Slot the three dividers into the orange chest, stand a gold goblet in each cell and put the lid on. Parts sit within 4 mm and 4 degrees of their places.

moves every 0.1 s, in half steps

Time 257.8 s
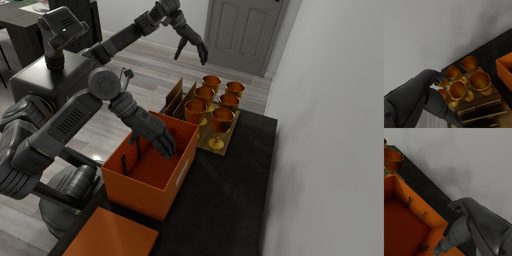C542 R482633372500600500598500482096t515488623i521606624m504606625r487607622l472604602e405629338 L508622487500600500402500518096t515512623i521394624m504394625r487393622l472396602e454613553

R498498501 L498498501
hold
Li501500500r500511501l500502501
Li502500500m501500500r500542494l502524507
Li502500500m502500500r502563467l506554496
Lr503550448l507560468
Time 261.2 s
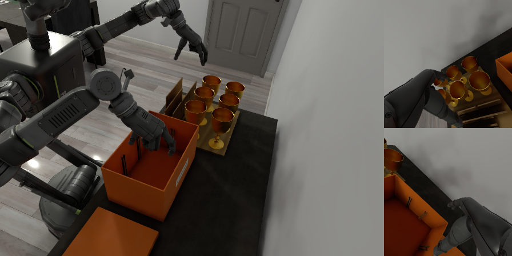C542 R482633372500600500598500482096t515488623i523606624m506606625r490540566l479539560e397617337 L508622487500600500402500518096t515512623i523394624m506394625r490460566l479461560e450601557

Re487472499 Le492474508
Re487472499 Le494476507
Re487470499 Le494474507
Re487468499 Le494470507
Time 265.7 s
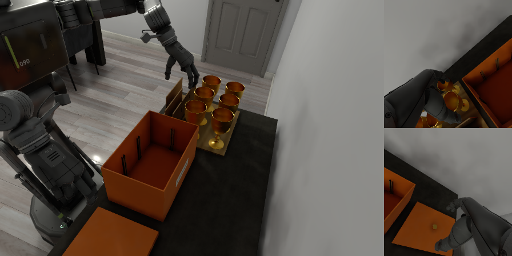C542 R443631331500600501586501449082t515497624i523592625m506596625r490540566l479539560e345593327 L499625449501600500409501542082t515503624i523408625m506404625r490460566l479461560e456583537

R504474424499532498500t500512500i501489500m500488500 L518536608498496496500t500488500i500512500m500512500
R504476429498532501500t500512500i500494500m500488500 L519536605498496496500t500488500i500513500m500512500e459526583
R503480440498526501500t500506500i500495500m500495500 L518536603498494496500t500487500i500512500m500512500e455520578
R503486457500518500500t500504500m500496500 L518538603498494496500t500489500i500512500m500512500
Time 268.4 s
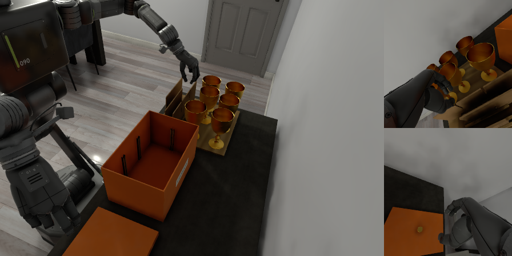C542 R444626314500600500571500429052t515514624i524580625m506580625r490540566l478539560e348591328 L510656504508600497406509534015t515468625i524438625m506439625r490460566l478461560e432597573

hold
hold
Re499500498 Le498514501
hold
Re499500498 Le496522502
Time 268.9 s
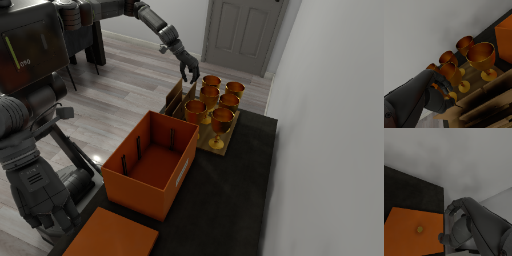C542 R444626314500600500571500429052t515514624i524580625m506580625r490540566l478539560e348591328 L510657504508600497406509534015t515468625i524438625m506439625r490460566l478461560e431598573

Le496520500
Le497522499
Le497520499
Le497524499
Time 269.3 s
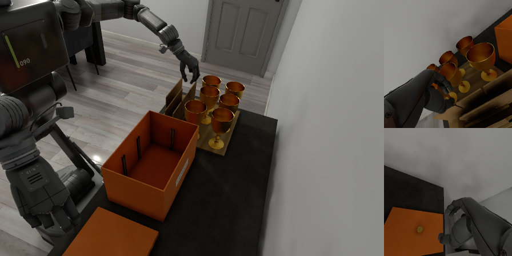C542 R444626314500600500571500429052t515514624i524580625m506580625r490540566l478539560e348590328 L510657504508600497406509534015t515468625i524438625m506439625r490460566l478461560e431602573

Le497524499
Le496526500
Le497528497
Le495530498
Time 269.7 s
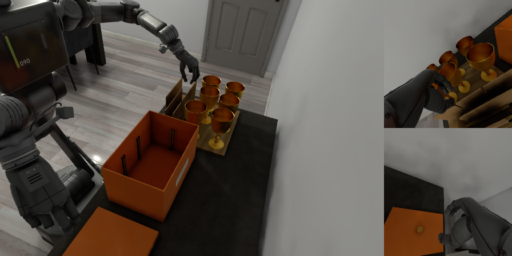C542 R444626314500600500571500429052t515514624i524580625m506580625r490540566l478539560e348590328 L510656504508600497406509534015t515468625i524438625m506439625r490460566l478461560e430607573

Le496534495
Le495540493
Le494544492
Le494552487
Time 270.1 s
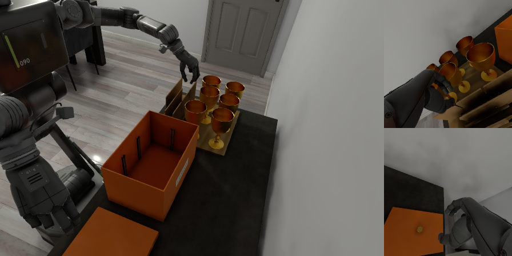C542 R444626314500600500571500429052t515514624i524580625m506580625r490540566l478539560e348590328 L510656504508600497406509534015t515468625i524438625m506439625r490460566l478461560e429615572

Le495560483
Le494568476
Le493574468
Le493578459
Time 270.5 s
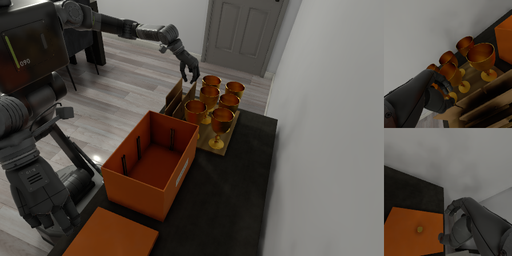C542 R444626314500600500571500429052t515514624i524580625m506580625r490540566l478539560e348590328 L510656504508600496406509534015t515468625i524438625m506439625r490460566l478461560e428628568

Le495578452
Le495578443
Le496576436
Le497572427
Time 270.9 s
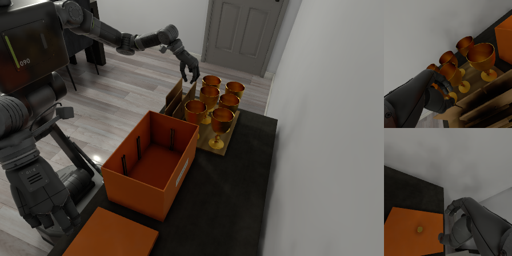C542 R444626314500600500571500429052t515514624i524580625m506580625r490540566l478539560e348590328 L510657504508600496406509534015t515468625i524438625m506439625r490460566l478461560e426643557

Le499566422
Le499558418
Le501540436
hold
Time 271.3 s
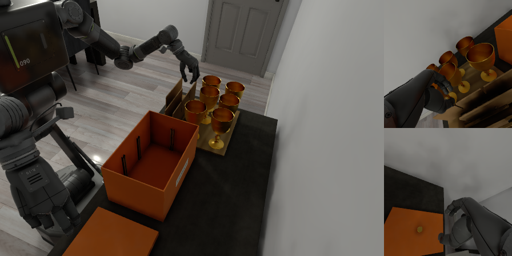C542 R444626313500600500571500429052t515514624i524580625m506580625r490540566l478539560e348590328 L510657504508600496406509534015t515468625i524438625m506439625r490460566l478461560e426655542

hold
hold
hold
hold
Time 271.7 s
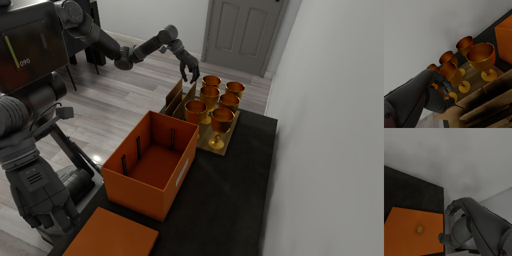C542 R444626314500600500571500429052t515514624i524580625m506580625r490540566l478539560e348590328 L510656504508600497406509534015t515468625i524438625m506439625r490460566l478461560e426655541

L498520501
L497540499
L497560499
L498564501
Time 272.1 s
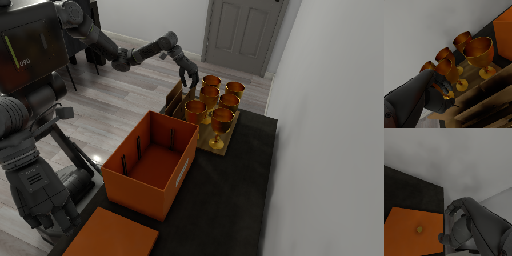C542 R444626313500600500571500429052t515514624i524580625m506580625r490540566l478539560e348590328 L510663504508600497406509534015t515468625i524438625m506439625r490460566l478461560e423658541

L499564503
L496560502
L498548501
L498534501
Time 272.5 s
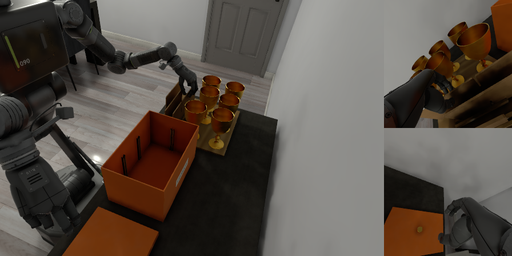C542 R444626313500600500571500429052t515514624i524580625m506580625r490540566l478539560e348590328 L510676504508600497406509534015t515468625i524438625m506439625r490460566l478461560e417661541

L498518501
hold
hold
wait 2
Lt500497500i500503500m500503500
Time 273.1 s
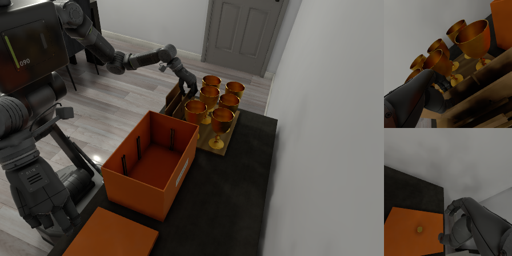C542 R444626313500600500571500429052t515514624i524580625m506580625r490540566l478539560e348590328 L510678504508600497406509534015t515468625i524438625m506439625r490460566l478461560e416662541

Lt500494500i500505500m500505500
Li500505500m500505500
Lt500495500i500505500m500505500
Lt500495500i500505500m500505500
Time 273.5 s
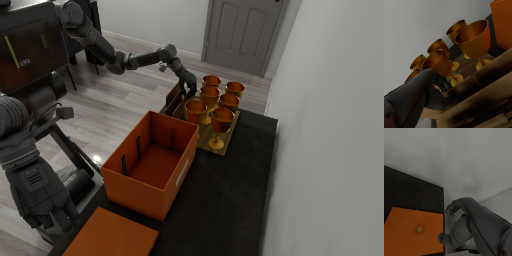C542 R444626313500600500571500429052t515514624i524580625m506580625r490540566l478539560e348590328 L510678504508600497406509534003t515462625i524444626m506445626r490460566l478461560e416662541

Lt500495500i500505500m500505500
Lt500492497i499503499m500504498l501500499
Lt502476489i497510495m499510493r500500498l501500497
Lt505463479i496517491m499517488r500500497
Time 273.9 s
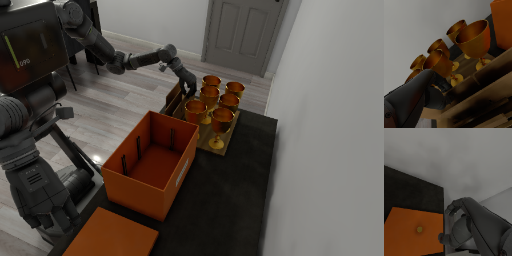C542 R444626313500600500571500429052t515514624i524580625m506580625r490540566l478539560e348590328 L510678504508600497406509534000t515460624i523446625m505446625r490460565l479461558e416662541

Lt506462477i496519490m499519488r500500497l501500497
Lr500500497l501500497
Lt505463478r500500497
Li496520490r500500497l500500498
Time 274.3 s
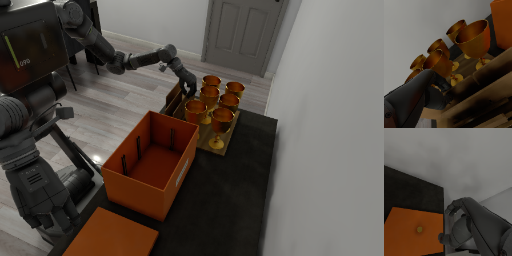C542 R444626313500600500571500429052t515514624i524580625m506580625r490540566l478539560e348590328 L510678504508600497406509534000t515459624i522446625m506446625r491461561l479461555e416662541

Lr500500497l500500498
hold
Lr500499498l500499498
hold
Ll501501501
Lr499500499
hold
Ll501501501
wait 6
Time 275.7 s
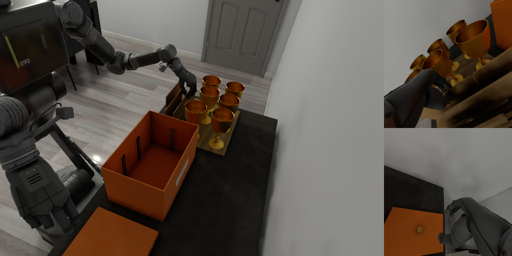C542 R444626313500600500571500429052t515514624i524580625m506580625r490540566l478539560e348590328 L510678504508600497406509534000t515459624i523446625m506446625r490460558l480462554e416662541

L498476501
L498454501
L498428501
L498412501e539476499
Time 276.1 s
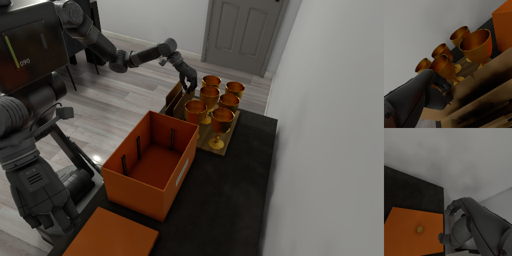C542 R444626313500600500571500429052t515514624i524580625m506580625r490540566l478539560e348590328 L510669504508600497406509534000t515459624i523446625m506446625r490460558l480462554e419660541

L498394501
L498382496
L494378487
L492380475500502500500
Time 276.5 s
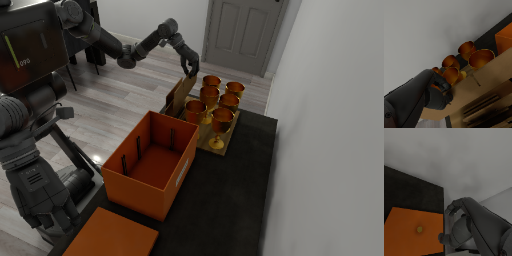C542 R444626313500600500571500429052t515514624i524580625m506580625r490540566l478539560e348590328 L509646502508600497406509534000t515459624i523446625m506446625r490460558l480462554e430652541

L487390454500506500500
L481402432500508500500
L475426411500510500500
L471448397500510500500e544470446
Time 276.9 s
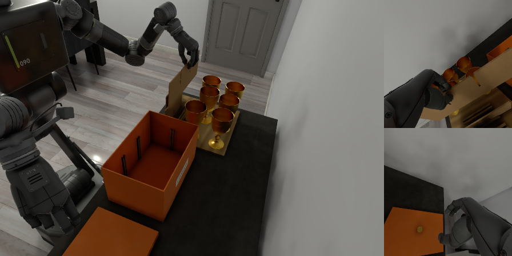C542 R444626313500600500571500429052t515514624i524580625m506580625r490540566l478539560e348590328 L506629488508600497409509539000t515459624i523446625m506446625r490460558l480462554e442643534

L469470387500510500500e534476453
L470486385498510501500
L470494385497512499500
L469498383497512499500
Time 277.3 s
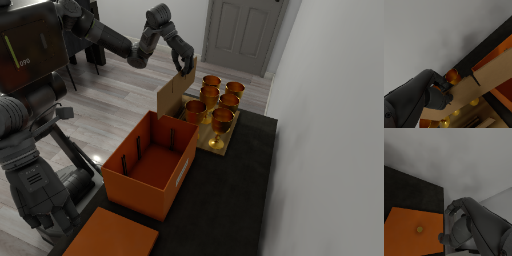C542 R444626313500600500571500429052t515514624i524580625m506580625r490540566l478539560e348590328 L500626465508600496412509546000t515459624i523446625m506446625r490460558l480462554e448640522

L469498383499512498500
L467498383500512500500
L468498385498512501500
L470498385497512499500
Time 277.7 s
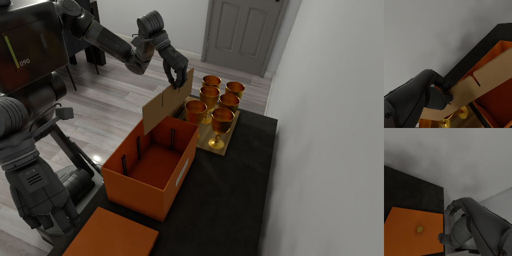C542 R444626313500600500571500429052t515514624i524580625m506580625r490540566l478539560e348590328 L495626444508600495415509552000t515459624i523446625m506446625r490460558l480462554e450639507

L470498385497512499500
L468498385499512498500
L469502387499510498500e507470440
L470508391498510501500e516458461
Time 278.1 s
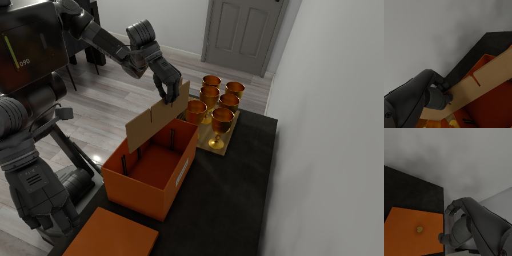C542 R444626313500600500571500429052t515514624i524580625m506580625r490540566l478539560e348590328 L488627417508600495420510559000t515459624i523446625m506446625r490460558l480462554e450635492

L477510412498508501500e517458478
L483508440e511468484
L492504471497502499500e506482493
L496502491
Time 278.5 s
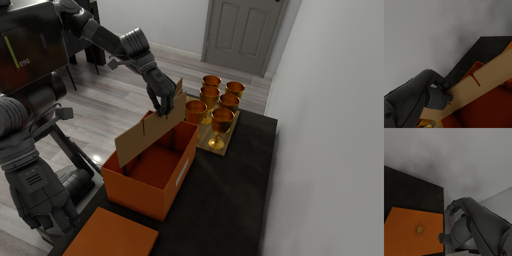C542 R444626313500600500571500429052t515514624i524580625m506580625r490540566l478539560e348590328 L485629406508600494422510562000t515459624i523446625m506446625r490460558l480462554e453628488

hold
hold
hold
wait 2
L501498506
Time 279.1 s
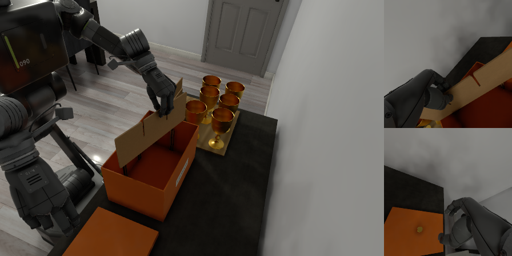C542 R444626313500600500571500429052t515514624i524580625m506580625r490540566l478539560e348590328 L485629406508599493422510562000t515459624i523446625m506446625r490460558l480462554e453629488

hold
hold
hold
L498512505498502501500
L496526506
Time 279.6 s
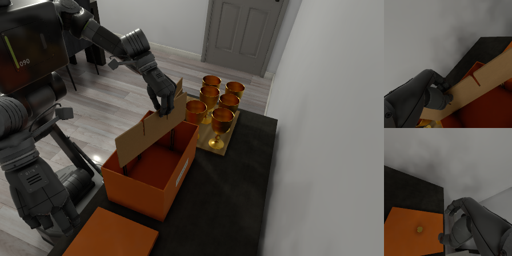C542 R444626313500600500571500429052t515514624i524580625m506580625r490540566l478539560e348590328 L486630406508599493422510562000t515459624i523446625m506446625r490460558l480462554e453629489

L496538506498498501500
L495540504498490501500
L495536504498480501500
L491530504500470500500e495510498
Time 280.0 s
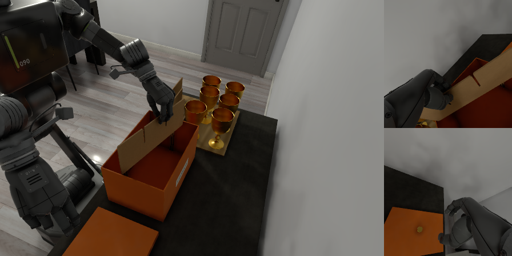C542 R444626313500600500571500429052t515514624i524580625m506580625r490540566l478539560e348590328 L485638407507599493419510557000t515459624i523446625m506446625r490460558l480462554e450634491

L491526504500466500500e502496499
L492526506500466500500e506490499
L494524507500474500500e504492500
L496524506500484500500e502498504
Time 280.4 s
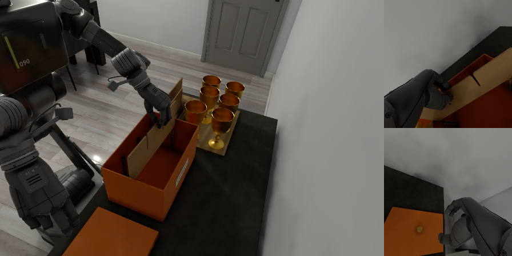C542 R444626313500600500571500429052t515514624i524580625m506580625r490540566l478539560e348590328 L484643407509599494409510540000t515459624i523446625m506446625r490460558l480462554e451633491

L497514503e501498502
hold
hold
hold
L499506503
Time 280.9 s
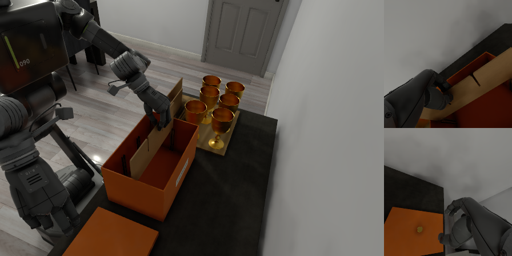C542 R444626313500600500571500429052t515514624i524580625m506580625r490540566l478539560e348590328 L483646407509599495407510535000t515459624i523446625m506446625r490460558l480462554e451633491

L499514503499500498500
L500520504
L500518504
hold
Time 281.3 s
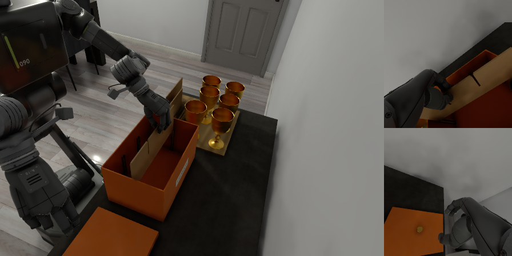C542 R444626313500600500571500429052t515514624i524580625m506580625r490540566l478539560e348590328 L483649407510599494407511536000t515459624i523446625m506446625r490460558l480462554e450635492

L499504503
hold
hold
hold
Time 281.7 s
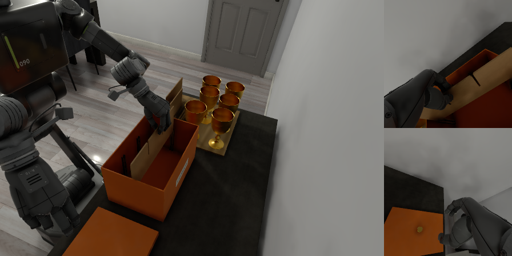C542 R444626313500600500571500429052t515514624i524580625m506580625r490540566l478539560e348590328 L483650407510599494407511535000t515459624i523446625m506446625r490460558l480462554e450636492

L499522503
L499548503
L499568503
L501568502
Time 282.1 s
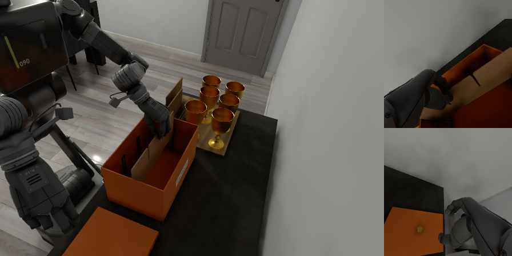C542 R444626313500600500571500429052t515514624i524580625m506580625r490540566l478539560e348590328 L483658407510599495407511535000t515459624i523446625m506446625r490460558l480462554e448639494

L499572503
L499572503500498500500e484524509
L499568503
L499558503
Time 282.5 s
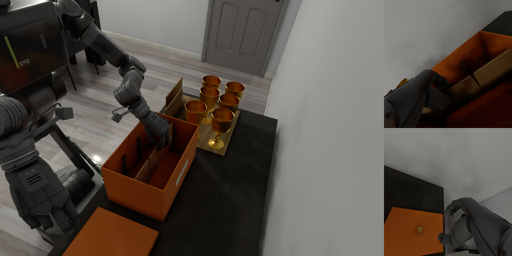C542 R444626313500600500571500429052t515514624i524580625m506580625r490540566l478539560e348590328 L484672407510599495407511535000t515459624i523446625m506446625r490460558l480462554e445644496

L499548503
L499534503
L499518503
hold
